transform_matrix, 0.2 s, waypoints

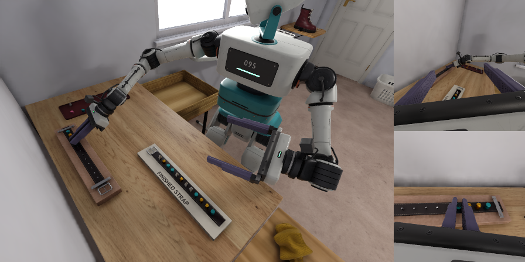R 672 -475 51, 75 -28 -60, -36 -93 0, 13. L 489 99 303, 16 -98 -7, -93 -17 33, 128. Base. Camera 862 252 692, -62 -39 -68, -60 80 8
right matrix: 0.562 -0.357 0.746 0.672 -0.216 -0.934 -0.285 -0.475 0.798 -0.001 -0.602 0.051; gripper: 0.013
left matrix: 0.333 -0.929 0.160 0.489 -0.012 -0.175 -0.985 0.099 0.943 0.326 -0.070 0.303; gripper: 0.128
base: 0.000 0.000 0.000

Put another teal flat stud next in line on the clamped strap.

right matrix: 0.562 -0.357 0.746 0.672 -0.215 -0.934 -0.285 -0.475 0.798 0.000 -0.602 0.046; gripper: 0.000
left matrix: 0.333 -0.929 0.160 0.489 -0.012 -0.174 -0.985 0.099 0.943 0.326 -0.070 0.303
